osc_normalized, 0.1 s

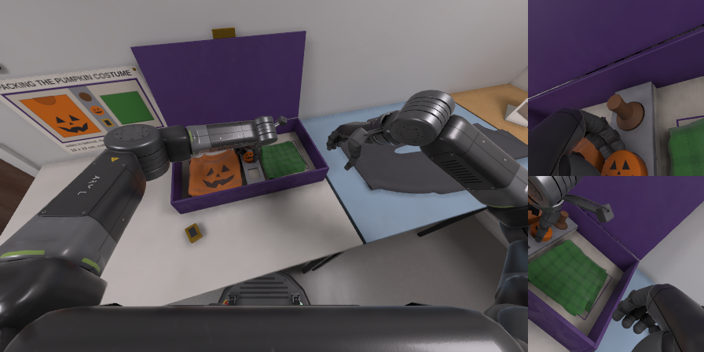R 437 -224 990, 0 0 -100, 94 34 0, 68, tips 15 6 124, 21 88 125, 4 88 126, -13 89 122, -28 91 109. L 572 59 845, 0 0 -100, -72 -69 0, 46, tips 15 -14 125, 24 -75 125, 6 -75 125, -11 -42 57, -22 -41 52. Base. Head 0 52. Camera 86 -2 1376, 58 0 -81, 0 -100 0

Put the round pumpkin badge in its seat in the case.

[0.000, 0.000, 0.000, 0.000, 0.000, 0.000, -0.41, 0.000, 0.000, 0.000, 0.000, 0.000, 0.000, 0.000, 0.000, 0.000, 0.000, 0.000, 0.000, 0.000, 0.000, 0.000, 0.000, 0.000, 0.000, 0.000, 0.000, 0.000, -0.01, 0.000, 0.000, 0.000, 0.001, -0.007, 0.001, 0.000, -0.006, 0.001, 0.000, 0.000, 0.000, 0.000, 0.000, 0.000, 0.000, 0.000, 0.000, 0.000, 0.000]
